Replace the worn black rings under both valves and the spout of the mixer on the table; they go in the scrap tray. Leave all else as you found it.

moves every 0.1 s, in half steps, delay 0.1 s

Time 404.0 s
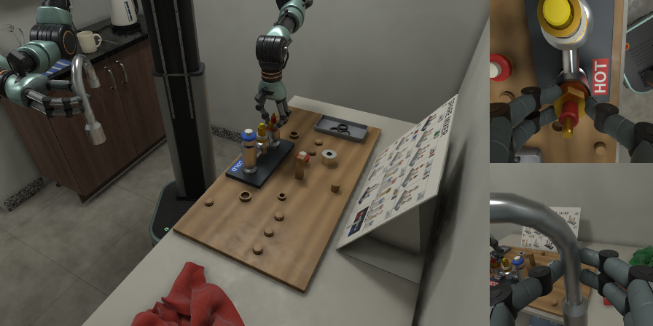C539 R409588409597517482481500402012t500485644i512515645m488514645e357588499 L515650481504600498427505569020t500519644i512483645m488481645e536579558

L504496501500618500500
L504496501500618500500
L504496499500620500500
L504496499500618500500
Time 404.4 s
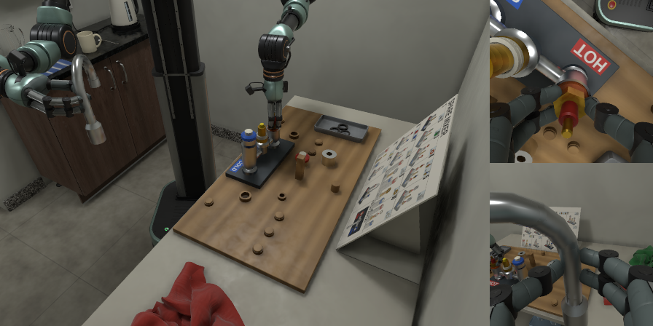C539 R409587409597517482481500402012t500485644i512515645m488514645e357588499 L515650481500600495515505599020t500519644i512483645m488481645e540575558

L502496500500618498500
L502496498500618498500
L502496498500618500500m500527487
L500496498500614500500
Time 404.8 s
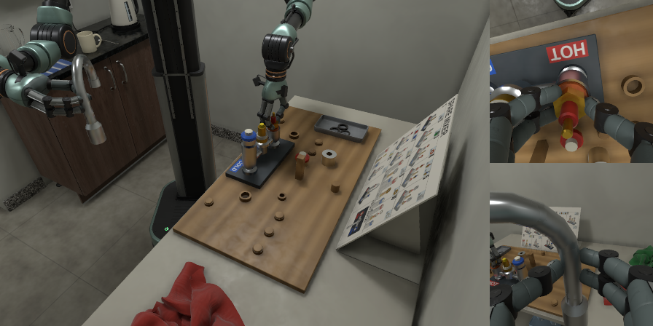C539 R409587409597517482481500402012t500485644i512515645m488514645e357588499 L516650481497600496578504562020t500519644i512483645m488481645e541574557

L500496498500614500500
L498496498500616500500
L498496498500618500500
L496496499500620500500
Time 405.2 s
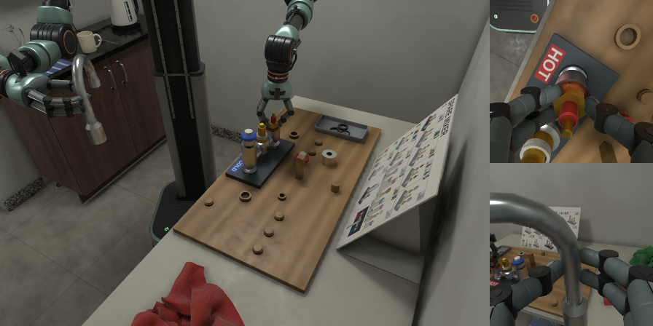C539 R409587409597517482481500402012t500485644i512515645m488514645e357588499 L516650480495600501597505475020t500519644i512483645m488481645e540575555

L496496501498618500500
L496496501498616500500
L496496501500616498500
L494496503500606498500
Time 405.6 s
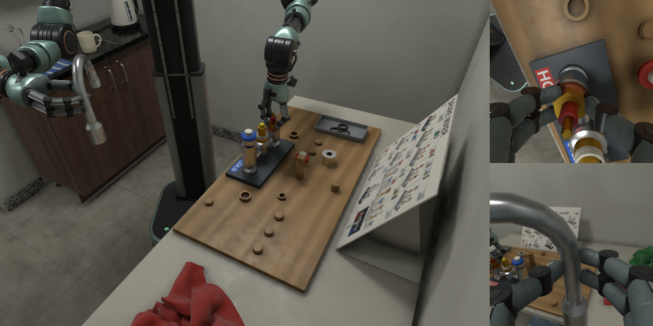C539 R409587409597517482481500402012t500485644i512515645m488514645e357588499 L516650480496600503554505416020t500519644i512483645m488481645e538578554

L494496503500590500500
L497496505500556500500
hold
L497496505498504500500
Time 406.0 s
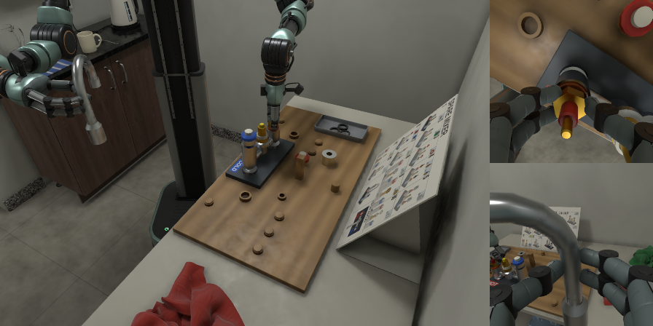C539 R409588409597517482481500402012t500485644i512515645m488514645e357588499 L515650480500600505493505400020t500519644i512483645m488481645e536580554

hold
L497496505500500500500
hold
hold
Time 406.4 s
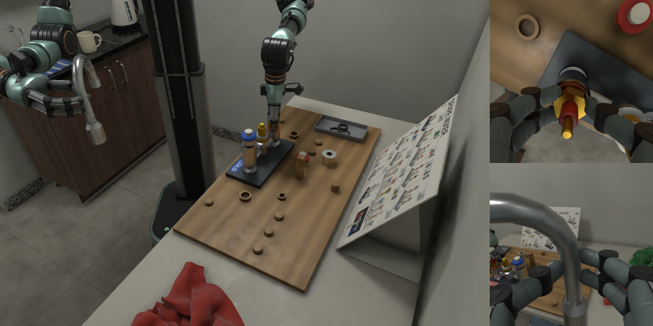C539 R409587409597517482481500402012t500485644i512515645m488514645e357588499 L515650480500600505492505400020t500519644i512483645m488481645e536580554

L497496505500496500500t500472485i500520492m500523490
L497496505500494500500t500489496i500508498m500509497
L497496505500494500500t500501500i500499500m500499500
L497496505498488500500t500502500i500498500m500498500
